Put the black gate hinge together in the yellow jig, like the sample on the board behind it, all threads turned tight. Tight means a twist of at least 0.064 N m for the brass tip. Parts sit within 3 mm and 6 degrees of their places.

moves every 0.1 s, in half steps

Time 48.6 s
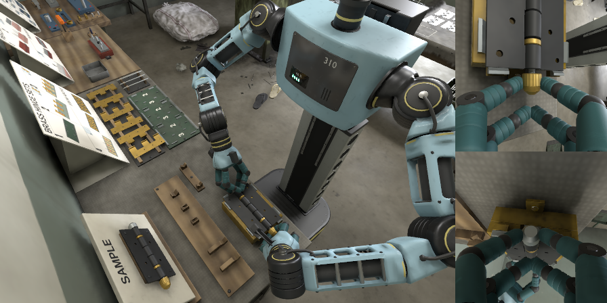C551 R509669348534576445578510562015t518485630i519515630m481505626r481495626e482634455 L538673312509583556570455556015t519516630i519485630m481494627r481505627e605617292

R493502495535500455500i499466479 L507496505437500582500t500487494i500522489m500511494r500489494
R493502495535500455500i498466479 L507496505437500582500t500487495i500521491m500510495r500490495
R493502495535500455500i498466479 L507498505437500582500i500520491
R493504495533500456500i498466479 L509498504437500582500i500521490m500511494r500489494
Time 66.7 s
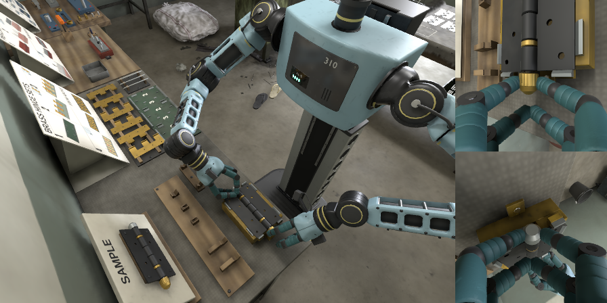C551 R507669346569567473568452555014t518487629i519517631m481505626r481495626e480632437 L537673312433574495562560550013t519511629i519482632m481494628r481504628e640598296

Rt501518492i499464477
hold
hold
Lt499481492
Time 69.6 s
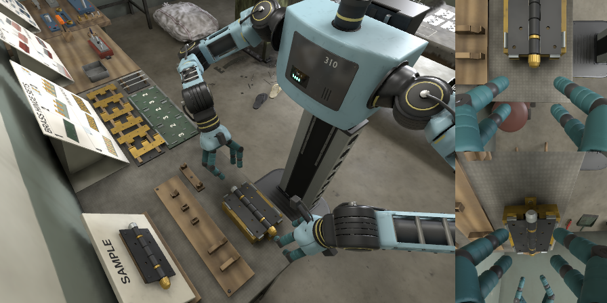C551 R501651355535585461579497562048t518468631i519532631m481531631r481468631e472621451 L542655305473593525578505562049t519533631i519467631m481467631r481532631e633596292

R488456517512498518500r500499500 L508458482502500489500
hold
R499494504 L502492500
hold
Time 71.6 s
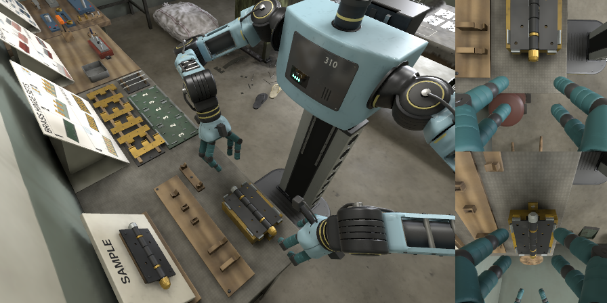C551 R499645358526591467578500562049t518467632i519533631m481533631r481467631e470618448 L543648302479594527578500562049t519533631i519467631m481467631r481532631e632596292

done
